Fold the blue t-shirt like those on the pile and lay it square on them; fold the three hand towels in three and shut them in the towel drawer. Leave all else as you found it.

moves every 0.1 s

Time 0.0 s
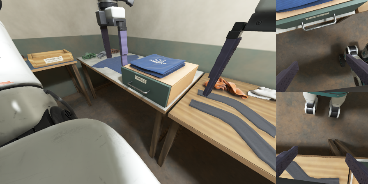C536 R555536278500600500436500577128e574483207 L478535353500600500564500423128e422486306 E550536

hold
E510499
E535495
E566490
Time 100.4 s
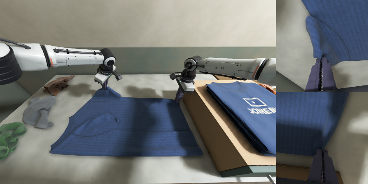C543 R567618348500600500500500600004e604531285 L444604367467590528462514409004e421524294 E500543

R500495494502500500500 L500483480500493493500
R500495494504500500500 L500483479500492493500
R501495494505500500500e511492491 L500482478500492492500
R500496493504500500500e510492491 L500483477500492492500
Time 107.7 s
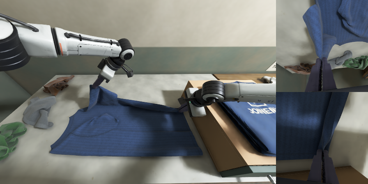C543 R567618330500593537500463593004e625529265 L443581344431572506496504400004e433514294 E500543

hold
hold
hold
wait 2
L500500500499500500500
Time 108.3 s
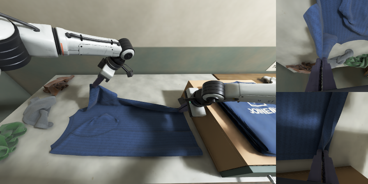C543 R567618330500593537500463593004e625529265 L443581345430572507495504400004e434514294 E500543

hold
hold
hold
L501502504500501500500
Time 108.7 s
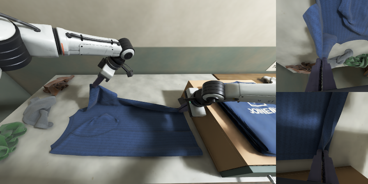C543 R567618330500593537500463593004e625529265 L443581345431572506495504400004e434514294 E500543

L502504508500503500500
L503506513499504500500
L503508516499505500500e510505503
L504509518500506500500
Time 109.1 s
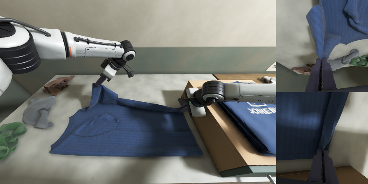C543 R567619330500593537500463593004e625529265 L444584351431572510488502401004e437517295 E500543

L505509518500506500500
L504509518499506500500
L504509518499506500500
L504509518500506500500
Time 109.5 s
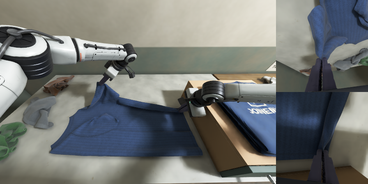C543 R567619330500593537500463593004e625529265 L446589359432572514480501402004e441521296 E500543

L504508518500506500500
L503507515500505500500
L503505510500503500500
L501502505500502500500
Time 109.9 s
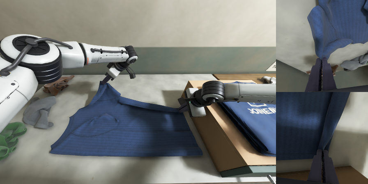C543 R567619330500593537500463593004e625529265 L447591365433572518474500403004e445525297 E500543

hold
L500500500
hold
hold
